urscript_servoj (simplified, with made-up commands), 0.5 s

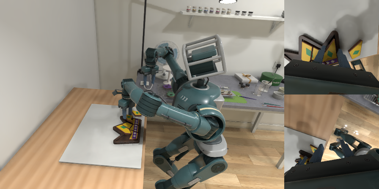R joints 145 62 -108 126 -51 100 -56, 290 -235 172, 0 1 -100, -86 -50 0, 54. L joints 117 12 -107 93 -63 79 37, 424 -7 58, 0 0 -100, -61 -79 0, 39. Torso joints 267. Base. Camera 383 867 695, -4 -87 -49, -100 2 6
right: servoj([2.5286, 1.0778, -1.8768, 2.2058, -0.8910, 1.7493, -0.9748])
right: rq_move(130)
left: servoj([2.0430, 0.2016, -1.8752, 1.6163, -1.1072, 1.3708, 0.6398])
left: rq_move(164)
set_torso([0.267])
set_base([0.000, 0.000, 0.0000])

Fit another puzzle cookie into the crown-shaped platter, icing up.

right: servoj([2.5277, 1.0741, -1.8775, 2.2041, -0.8909, 1.7500, -0.9720])
left: servoj([2.0227, 0.1987, -1.8900, 1.6235, -1.1279, 1.3477, 0.6489])
left: rq_move(172)
